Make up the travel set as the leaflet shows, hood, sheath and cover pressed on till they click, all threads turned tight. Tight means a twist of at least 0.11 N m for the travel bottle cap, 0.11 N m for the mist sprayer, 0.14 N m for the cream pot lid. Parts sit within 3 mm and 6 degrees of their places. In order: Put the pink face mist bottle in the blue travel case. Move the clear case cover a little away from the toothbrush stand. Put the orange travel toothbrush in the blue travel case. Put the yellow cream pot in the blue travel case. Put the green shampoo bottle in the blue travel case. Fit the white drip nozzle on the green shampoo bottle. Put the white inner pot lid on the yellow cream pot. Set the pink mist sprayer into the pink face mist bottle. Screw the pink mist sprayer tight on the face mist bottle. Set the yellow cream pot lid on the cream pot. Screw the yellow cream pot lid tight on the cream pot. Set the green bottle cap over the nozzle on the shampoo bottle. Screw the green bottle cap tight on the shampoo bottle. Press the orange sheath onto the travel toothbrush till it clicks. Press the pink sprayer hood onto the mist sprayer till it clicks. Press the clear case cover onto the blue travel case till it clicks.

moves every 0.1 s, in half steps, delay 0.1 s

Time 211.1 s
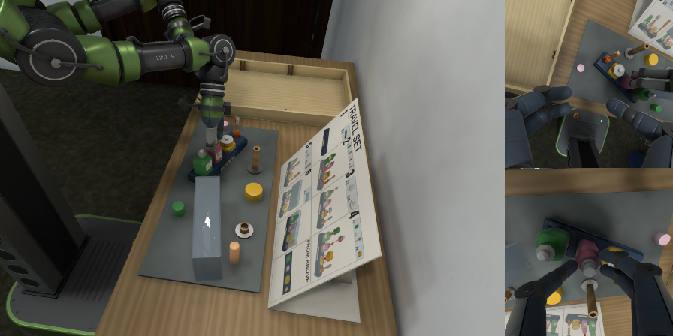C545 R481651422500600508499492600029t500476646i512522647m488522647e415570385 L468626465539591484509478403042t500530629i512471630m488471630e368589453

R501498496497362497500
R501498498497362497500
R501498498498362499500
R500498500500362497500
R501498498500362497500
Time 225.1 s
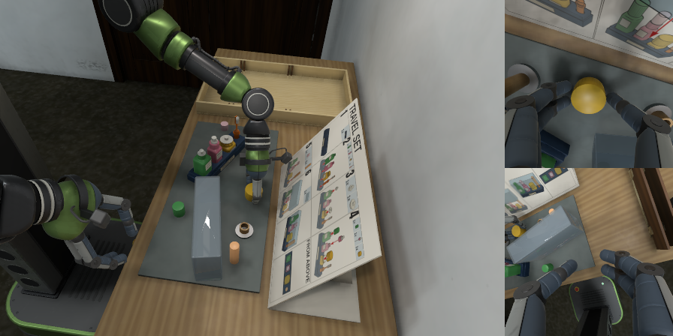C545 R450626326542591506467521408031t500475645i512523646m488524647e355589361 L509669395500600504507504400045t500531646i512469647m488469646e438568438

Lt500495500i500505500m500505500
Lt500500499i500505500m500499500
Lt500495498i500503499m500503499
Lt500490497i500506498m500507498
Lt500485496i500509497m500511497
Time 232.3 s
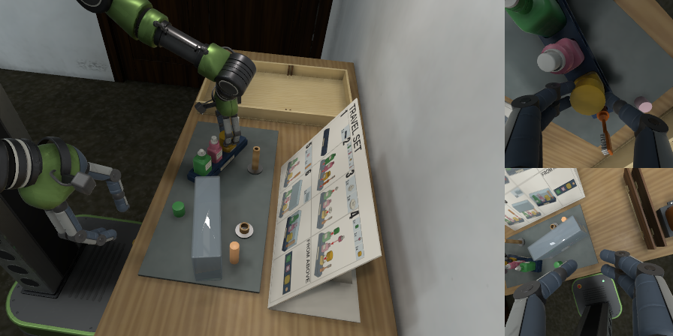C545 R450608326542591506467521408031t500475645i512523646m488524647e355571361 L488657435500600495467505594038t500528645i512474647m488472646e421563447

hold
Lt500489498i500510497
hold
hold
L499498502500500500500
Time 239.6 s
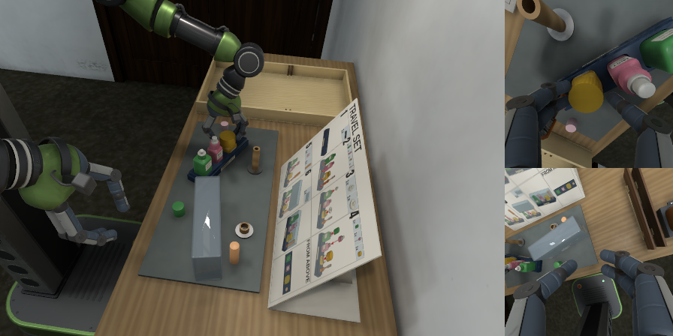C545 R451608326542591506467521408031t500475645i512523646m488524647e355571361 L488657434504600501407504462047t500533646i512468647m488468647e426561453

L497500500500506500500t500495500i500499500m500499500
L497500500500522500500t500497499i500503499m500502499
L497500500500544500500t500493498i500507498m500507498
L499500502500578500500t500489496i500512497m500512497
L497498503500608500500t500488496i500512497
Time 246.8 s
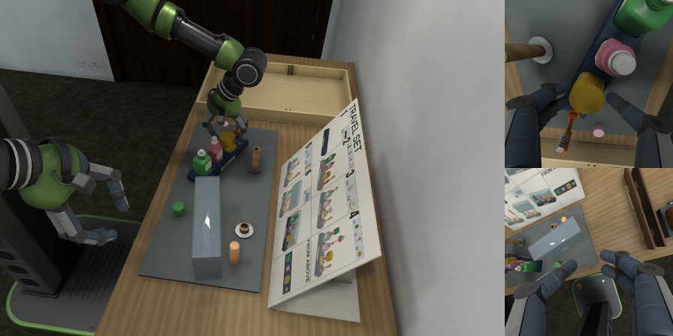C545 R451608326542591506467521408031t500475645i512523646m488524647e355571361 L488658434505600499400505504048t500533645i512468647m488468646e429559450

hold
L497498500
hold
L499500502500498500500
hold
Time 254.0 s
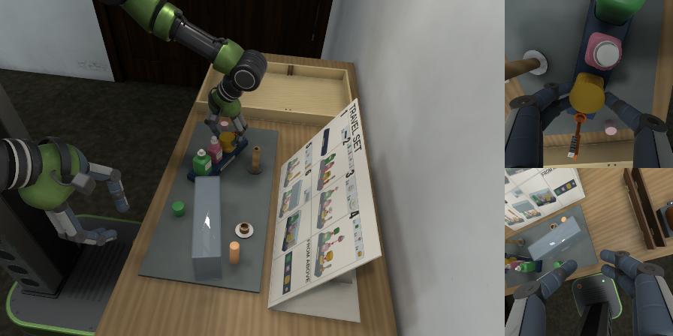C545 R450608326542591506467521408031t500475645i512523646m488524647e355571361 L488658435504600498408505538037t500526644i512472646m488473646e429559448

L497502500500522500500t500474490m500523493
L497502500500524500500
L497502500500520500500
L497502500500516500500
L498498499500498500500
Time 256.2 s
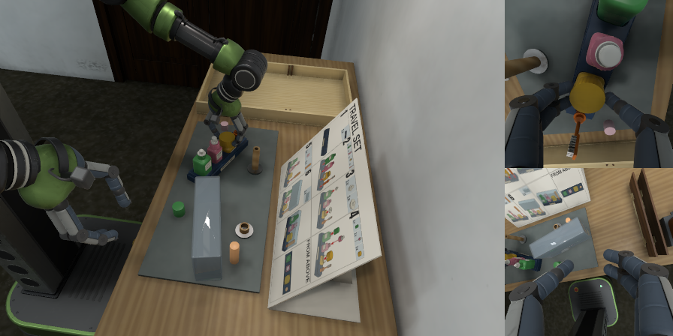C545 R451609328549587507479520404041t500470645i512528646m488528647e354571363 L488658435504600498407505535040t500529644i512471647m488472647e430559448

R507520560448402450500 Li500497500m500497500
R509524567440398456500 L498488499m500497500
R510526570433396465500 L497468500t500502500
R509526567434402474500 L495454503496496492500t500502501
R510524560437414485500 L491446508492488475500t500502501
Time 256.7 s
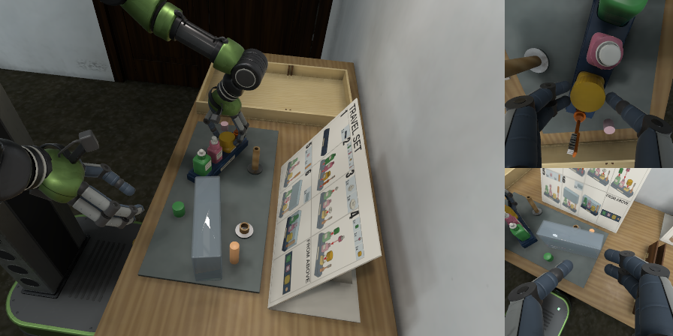C545 R453613340567572518543481412042t500470645i512529646m488529647e351570362 L488657435504600498406504535047t500532644i512467647m488467647e429559448

R508522553442428491500 L486444514485482462500
R509522552444432496500 L478436521478468454500
R511530559437424495500 L470420537466442459500
R512538567429412496500 L461406551452416471500
R514548574423402499500 L455398564439398483500
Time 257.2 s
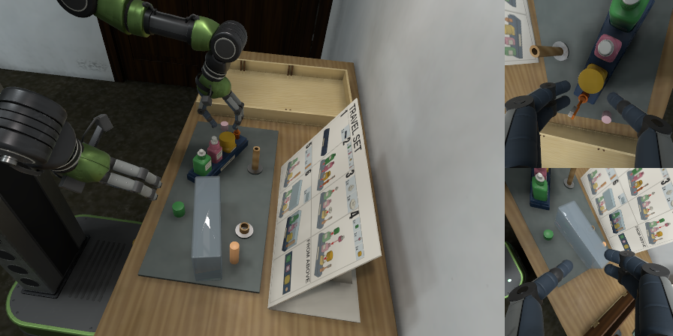C545 R455618351561576522577449462042t500470645i512529646m488529647e352571355 L486645438527596490406528517050t500534645i512467647m488467647e404570456

R516554575422398503500 L453400570431390495500
R517562576427396507500 L452404572426388502500
R517572574430392512500 L451408569427388504500
R517584571438390522500 L453412567430386510500
R515598567446392534500 L452418564435386519500
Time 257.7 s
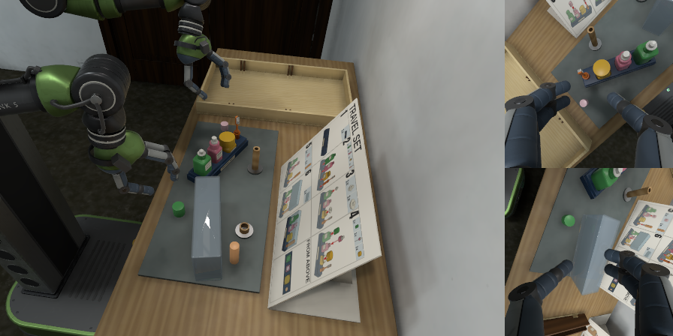C545 R459630366544588517575453547042t500469645i512529646m488529647e362572349 L478626451545586476425523438050t500534645i512467647m488467647e381573460

R516614560458404545500 L458424561445390530500
R515622548467418550500 L464432553455396538500
R509614533477442543500 L472444544467412540500
R503596518487466528500 L476458532476430535500
R496562507494484513500 L482474519487456523500
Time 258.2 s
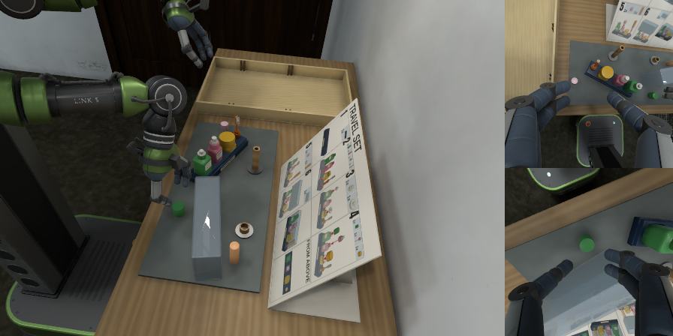C545 R462653378509599507534490593043t500469645i512529646m488529647e387570358 L470611463545587481488485402050t500534645i512467647m488467647e369572454

R494532501498494506500 L488486508
hold
hold
hold
hold
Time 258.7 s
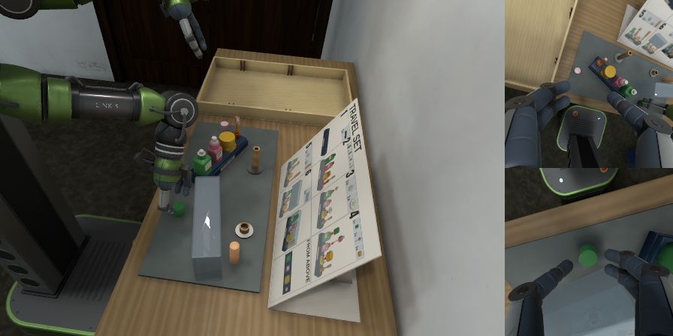C545 R461661378501600505528495596043t500469645i512529646m488529647e393569361 L468608465539590484509478403050t500534645i512467647m488467647e368571453

L498500499500500500500
R500500500t500504500i500497500m500497500
R500514500t500504499i500498500
R502528501t500512497i500491499m500490498
R502534501t500503500i500498500m500498500
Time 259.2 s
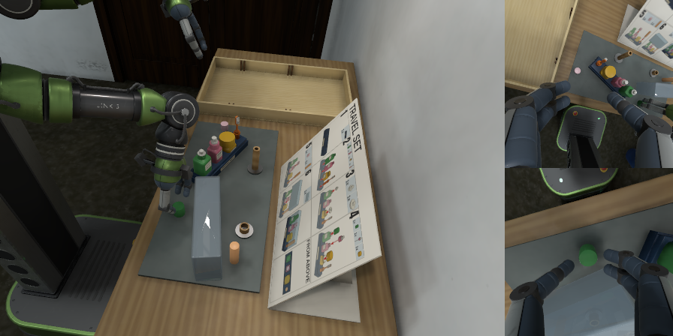C545 R461662378501600505528495596038t500472645i512527646m488527647e394568362 L468608465539590484509478403050t500534645i512467647m488467647e368571453

R500532500t500511497i500491498m500491498
R498522499t500496502i500502501m500503501
hold
Rt500493502m500506501
Rm500503500
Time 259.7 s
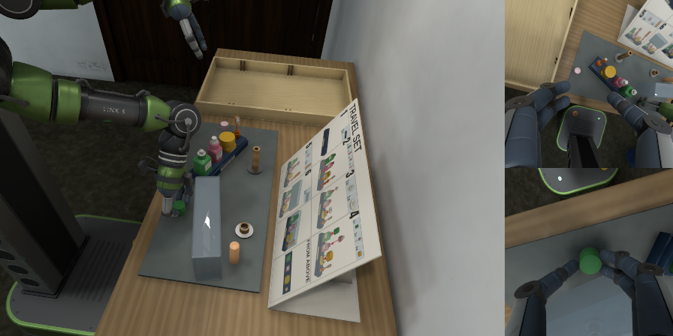C545 R462668379501600505528495596030t500476645i512524646m488523646e398567363 L468608465539590484509478403050t500534645i512467647m488467647e368571453

Rt500499500m500501500
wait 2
Rt500505500i500495500m500496500
R500500500m500495500
Rt500505500i500495500
Rt500505500i500495500m500495500
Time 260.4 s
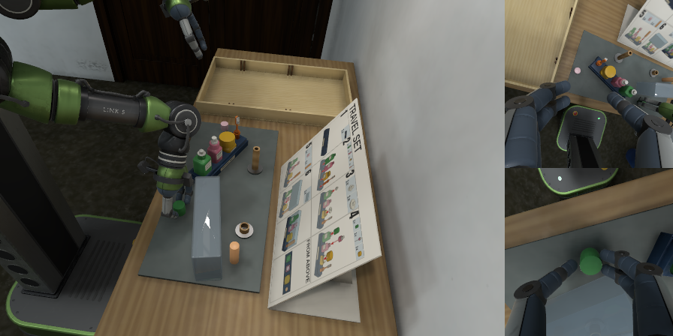C545 R462668379501600505528495596029t500477646i512522647m488523646e398567363 L468608465539590484509478403050t500534645i512467647m488467647e368571453

Rt500505500i500495500m500495500
R498496499t500501500i500499500
R497480500501498498500t500503499i500497499m500499500
R499458502500496500500t500508497i500493498m500496499
R503426515500480500500t500513495i500490496m500492497
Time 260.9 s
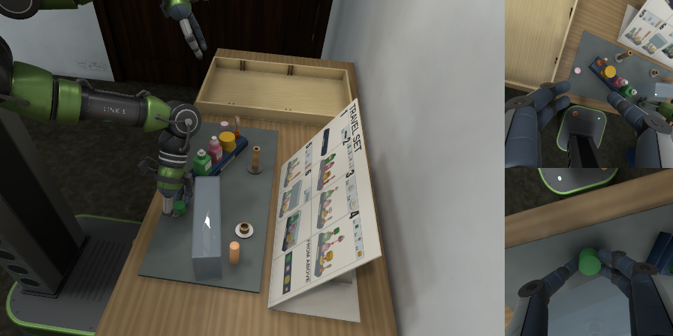C545 R462667379501600505528495596023t500479646i512520647m488519647e397567363 L468608465539590484509478403050t500534645i512467647m488467647e368571453

R512398533500462500500t500514495i500489496m500491497
R519386559500432500500i500488496m500490496
R529388581500410500500
R533402595500394500500
R537418600500388500500m500491497
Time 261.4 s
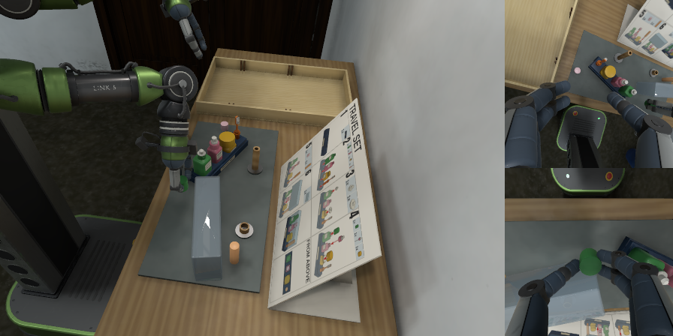C545 R465649387500600505497495600020t500481645i512519647m488518646e391569362 L468608465539590484509479403050t500534645i512467647m488467647e368571453

R535438599500386500500t500509497i500492497m500494498
R533456595500392500500 L498498499
R526482576501412498500
R518504554501438498500
R508514528501464498500i500491497m500493498
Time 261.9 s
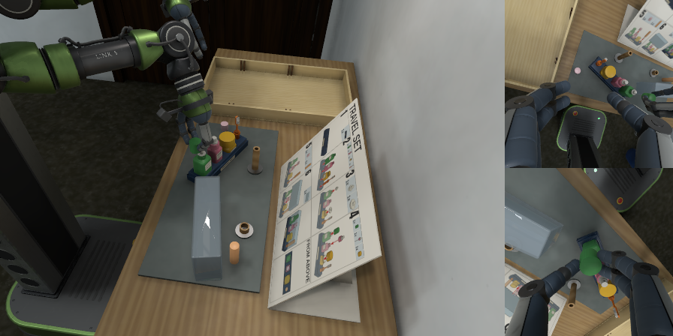C545 R472637406496600504430494571021t500481645i512519647m488519646e392568368 L468608465539590484509478403050t500534645i512467647m488467647e368571453

Rt500510497i500490497m500492498
hold
hold
hold
hold
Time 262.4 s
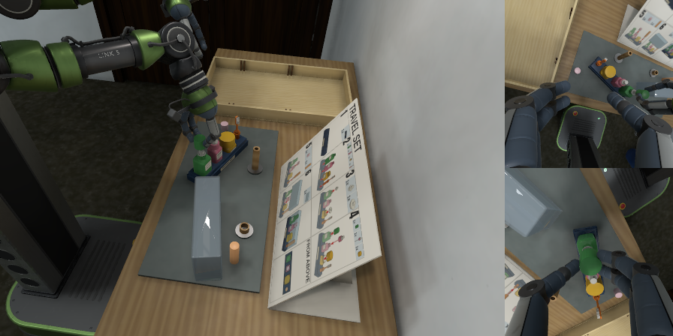C545 R474639410496600503419495559021t500481645i512519647m488518646e393568368 L468608465539590484509478403050t500534645i512467647m488467647e368571453

hold
hold
R497500497
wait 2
R498500499
R500504497
R501510498
R501512498
R500512500
R500508500
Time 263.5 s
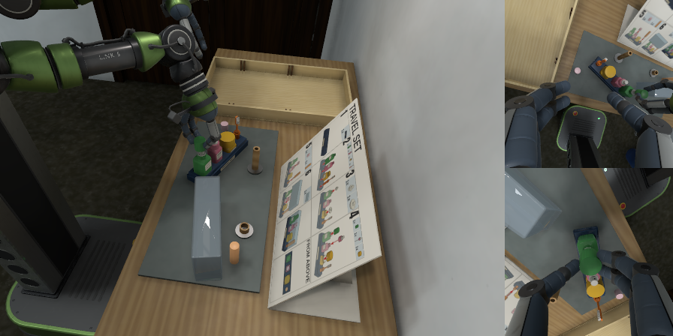C545 R474640409496600503420494559021t500481645i512519647m488518646e393567369 L468608465539590484509478403050t500534645i512467647m488467647e368571453

R498510499
R498512499
R498514499
R498514499
R497514497
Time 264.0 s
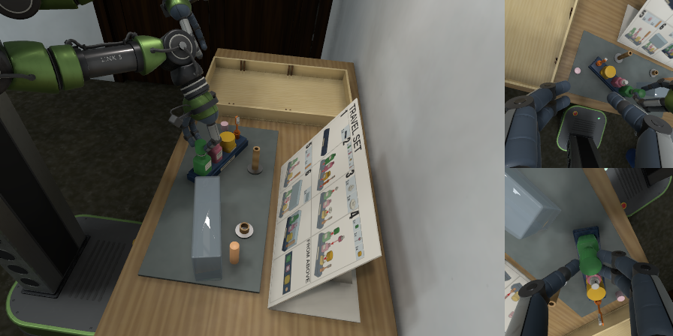C545 R474643410496600503420494559021t500481645i512519647m488518646e394567369 L468608465539590484509478403050t500534645i512467647m488467647e368571453

R496514499
R496514499
R498514499
R498514499
hold
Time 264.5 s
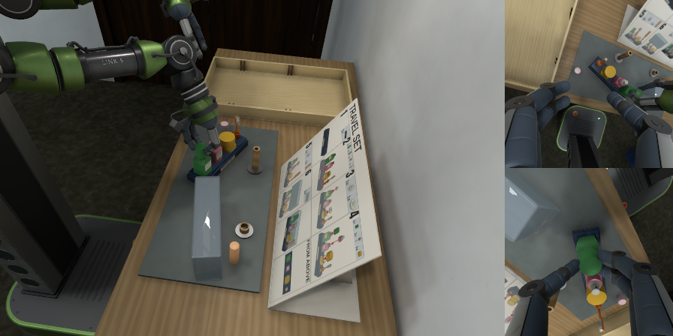C545 R474646410496600503420494559021t500481645i512519647m488518646e394567369 L468608465539590484509478403050t500534645i512467647m488467647e368571453

Rt500509497i500492498m500493497
hold
hold
R497502497500516500500
R496502499500536500500
R496502499500574500500
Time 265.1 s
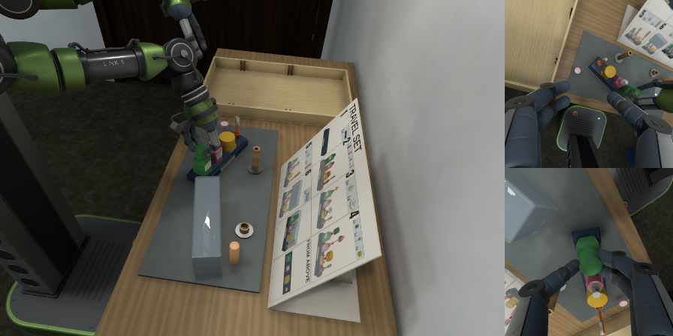C545 R474647410496600503420494560021t500481645i512519647m488518646e395567370 L468608465539590484509478403050t500534645i512467647m488467647e368571453

R494502498500606500500t500510497i500491497m500492498
R494502498500630500500t500511496i500490497m500491497
R494502498500642500500t500512496i500489497m500490497
R493502499499646502500
R493500499499646502500
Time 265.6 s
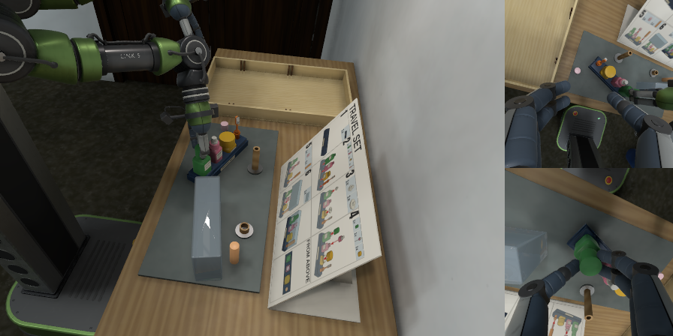C545 R474647410499600507477493597020t500481645i512519647m488518646e404562376 L468608465539590484509478403050t500534645i512467647m488467647e368571453

R493502499499646502500
R493502499499646502500
R493502499500646503500
R493502499500646503500
R494502501500646503500
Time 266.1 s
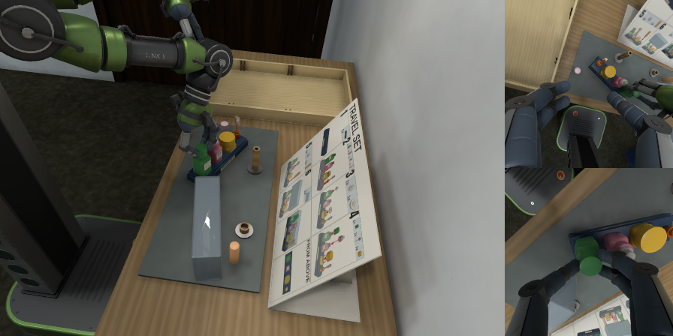C545 R473647410506600504570493571020t500481645i512519647m488518646e415555379 L468608465539590484509478403050t500534645i512467647m488467647e368571453

R496502502500646503500
R496502502502646501500
R496502502502648501500
R496502502503648503500
R499502502503648503500
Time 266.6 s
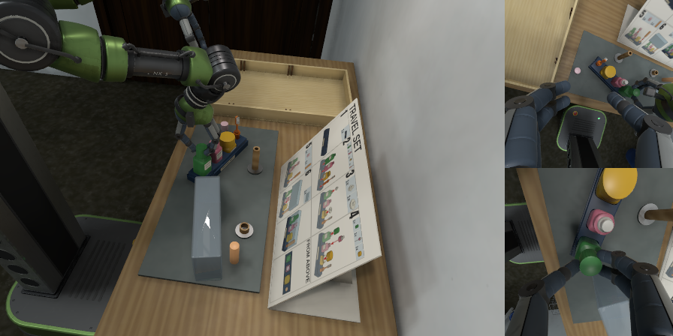C545 R473648411507600498598493479020t500482645i512519647m488518646e415557373 L468608465539590483509478403050t500534645i512467647m488467647e368571453

R499502502504646501500
R502502501503646500500
R500502500503646500500
R500502500503648500500
R500502500503648500500
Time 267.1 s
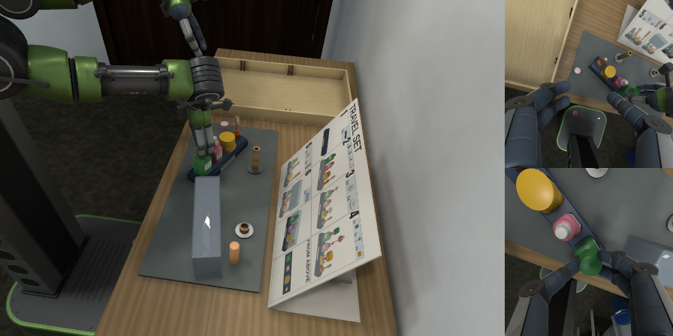C545 R473648411502600493534493406020t500481645i512519647m488518646e403565366 L468608465539590484509478403050t500534645i512467647m488467647e368571453

R501502498501646498500
R501502498503640497500
R501502498503632497500
R502500501504602495500
R502500501504562495500
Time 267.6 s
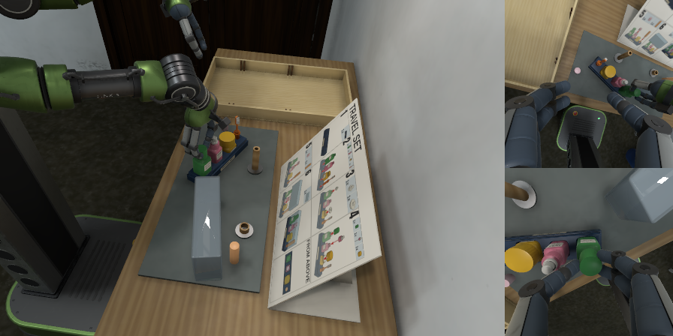C545 R474648410495600494441493420020t500481645i512519647m488518646e391569362 L468608465539590484509478403050t500534645i512467647m488467647e368571453

hold
hold
R498502499500504500500
hold
hold
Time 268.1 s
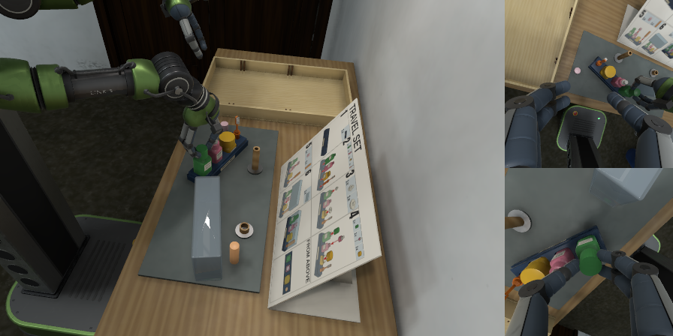C545 R474648411496600497421495439020t500481645i512519647m488518646e389570362 L468608465539590484509478403050t500534645i512467647m488467647e368571453

hold
Rt500508497i500492497m500493498
R498500499500498500500t500502499i500497499m500498499
R498498499t500499500i500501500m500501500
R498496499500494500500t500498500i500502500m500502500
R497492500501478498500t500497500i500504500m500503500
R497490500500456500500t500497500m500503500
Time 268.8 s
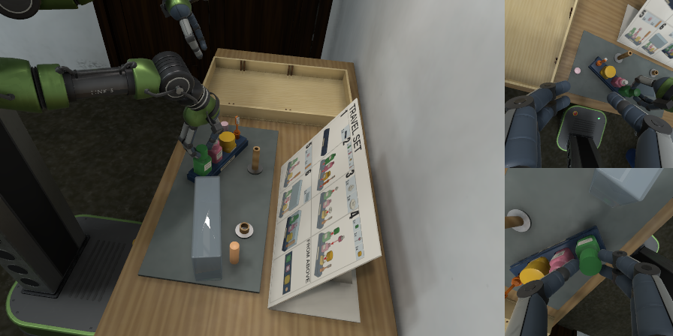C545 R474648411495600496422494437025t500479645i512521647m488520646e389570362 L468608465539590484509478403050t500534645i512467647m488467647e368571453

R496490502500424500500
R496494502500396500500t500498500
R496496502501374498500
R497496503503364500500
R496498502503358500500t500499500m500501500
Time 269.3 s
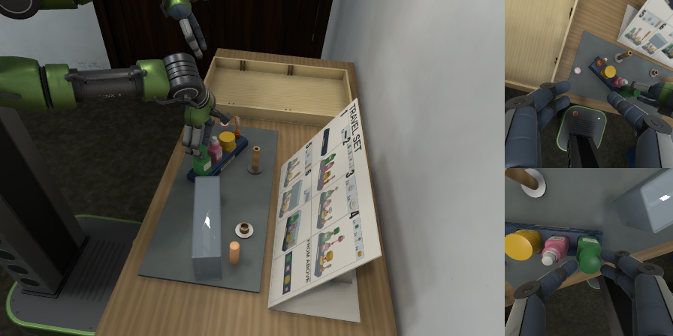C545 R473647411498600493472493404030t500476645i512524647m488523646e393569362 L468608465539590484509478403050t500534645i512467647m488467647e368571453

R496496502503358500500
R494498501503358500500
R496496499502358501500
R496498499502356501500
R494496498500356503500
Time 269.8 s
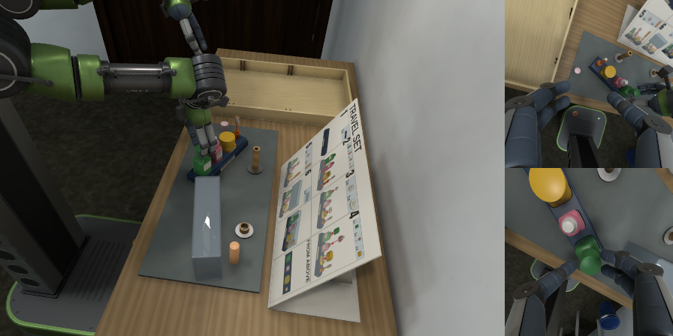C545 R473647411505600495565493424032t500475645i512524647m488524646e405564367 L468608465539590484509478403050t500534645i512467647m488467647e368571453

R494496498500358503500
R495496496500358503500
R495498496499358502500
R495498493499358502500
R495498496499358502500
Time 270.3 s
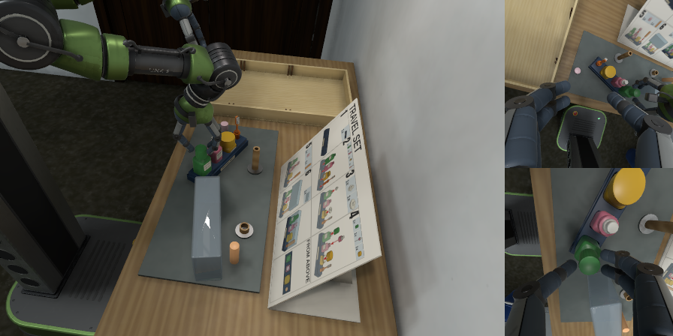C545 R473647410507600501599493514032t500475645i512524647m488524646e416556375 L468608465539590484509478403050t500534645i512467647m488467647e368571453

R497496495499358502500
R498498496499358502500
R499498494500358500500
R501498496498358499500
R499498494498358499500
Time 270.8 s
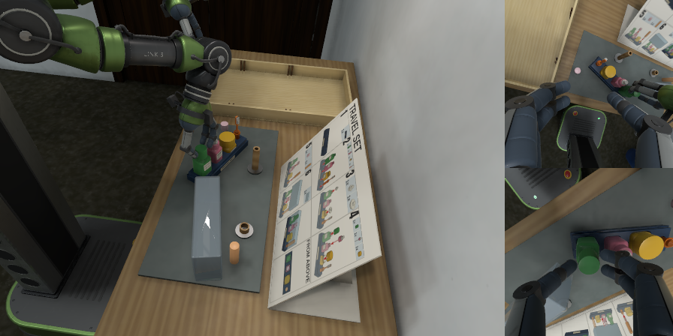C545 R473647410503600506543493590032t500475645i512524647m488524646e413556379 L468608465539590483509478403050t500534645i512467647m488467647e368571453

R501498496498358499500
R500498497498358499500
R501498498498358499500
R501498498498358499500
R501498498498358499500
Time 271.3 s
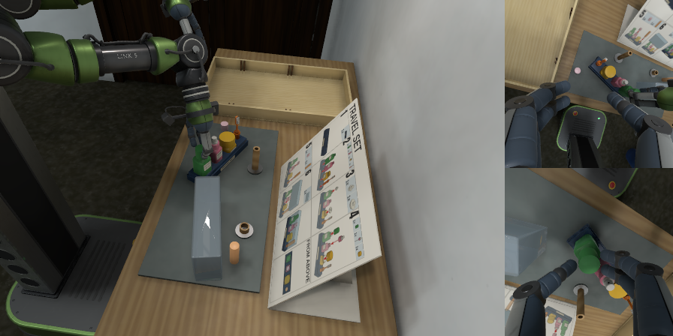C545 R474647410497600506448493585032t500475645i512524647m488524646e401564374 L468608465539590483509478403050t500534645i512467647m488467647e368571453

R501500498500358497500
R500502500500356497500
R500504500500362497500
R503504500501398496500
R503502500501442496500
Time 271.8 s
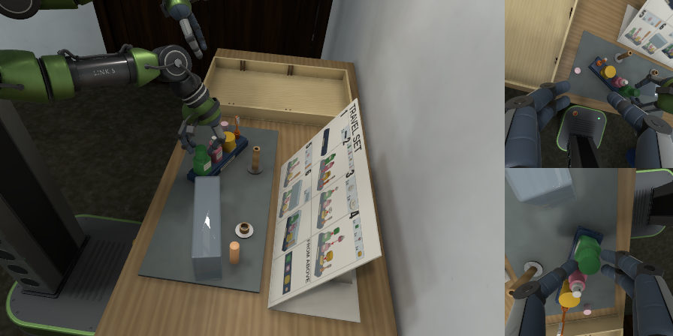C545 R474647410493600500400493504032t500475645i512524647m488524646e391569366 L468608465539590484509478403050t500534645i512467647m488467647e368571453

R501500498
R498498499501492498500
hold
hold
hold
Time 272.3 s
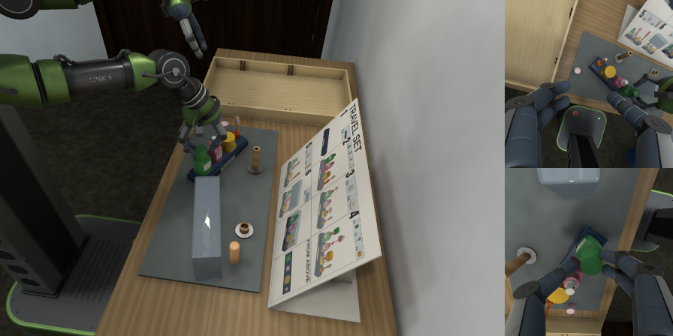C545 R474647410495600500401495487032t500475645i512524647m488524646e389569364 L468608465539590484509478403050t500534645i512467647m488467647e368571453

Rt500505500i500495500m500496500
R498500499500502500500
Ri500495500
R497500500500506500500t500505500i500495500m500496501
R497498500500522500500t500499500i500499500
R497498497500544500500t500503499i500497499m500499500
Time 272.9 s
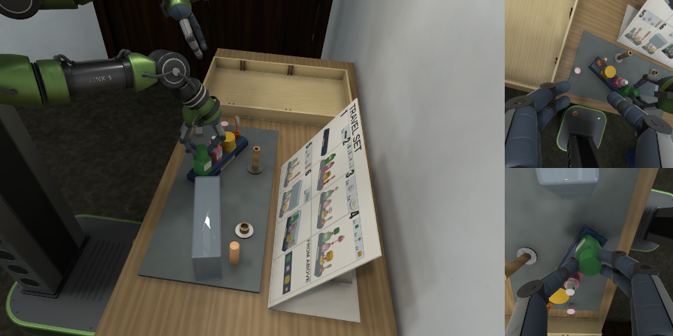C545 R474647410495600500401495488024t500479646i512519647m488520646e389569364 L468608465539590484509478403050t500534645i512467647m488467647e368571453

R498500496500576500500t500508497i500493498m500495498
R498500496500604500500t500513495i500491496m500492496
R498500496500622500500t500513495i500490496m500491496
R497498497498630499500i500490497m500491497
R495498496498634499500t500512496
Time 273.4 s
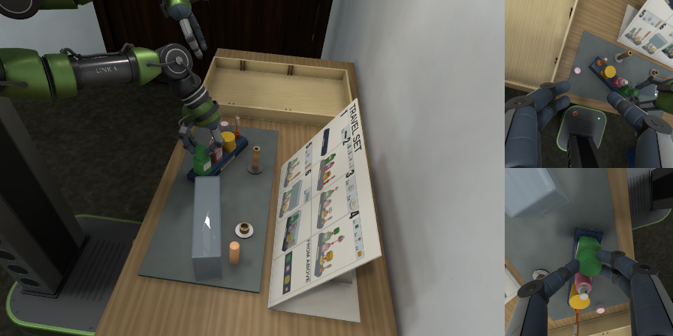C545 R474648410494600503408493539021t500481645i512518646m488519646e392568368 L468608465539590484509479403050t500534645i512467647m488467647e368571453

R494496498498636499500
R494498498498636499500
R496498499497634500500
R496498499499634502500
R496498499499634502500
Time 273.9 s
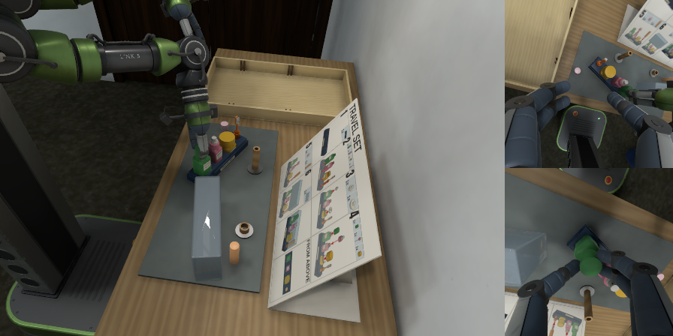C545 R473648410499600506477494597021t500481644i512518647m488519646e403562376 L468608465539590484509478403050t500534645i512467647m488467647e368571453

R496498499499634502500
R496498499499634502500
R496498499499634502500
R496498499500634500500
R497500500500634500500
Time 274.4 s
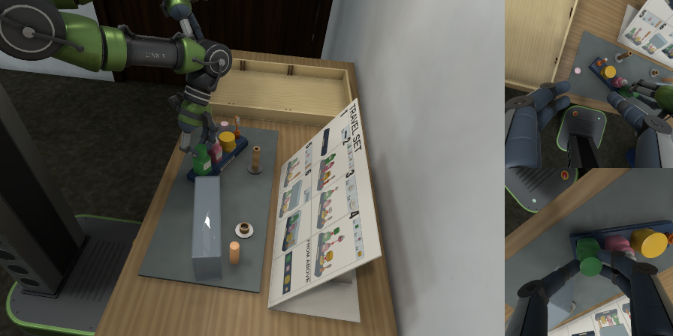C545 R473648410504600504565494576021t500481644i512518647m488519646e415555380 L468608465539590484509478403050t500534645i512467647m488467647e368571453

R497500500500634500500
R496500502502634501500
R496502502502634501500
R497502500502634501500
R499502502502632501500t500511497i500489496m500490497
